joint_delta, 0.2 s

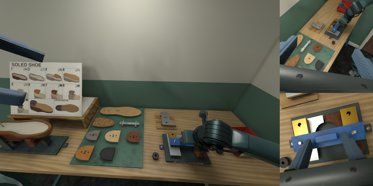R joints 65 46 -80 124 -135 82 68, 451 -138 92, 48 7 -88, 16 -99 1, 58. L joints 42 80 33 134 -49 89 3, 244 237 466, 56 -61 -56, -81 -53 -23, 110. Torso joints 463. Base. Camera 117 18 532, 83 17 -54, 21 -98 0

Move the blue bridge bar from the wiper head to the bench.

R493496496485491488495500 B500500500
